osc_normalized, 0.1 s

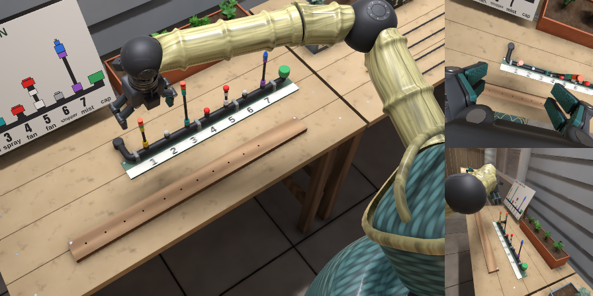R 732 199 258, 26 3 -97, 13 -99 0, 112. Camera -13 351 1159, 51 -25 -82, -44 -90 0

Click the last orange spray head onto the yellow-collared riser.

[-0.010, -0.004, 0.003, 0.000, 0.000, 0.000, -0.99]
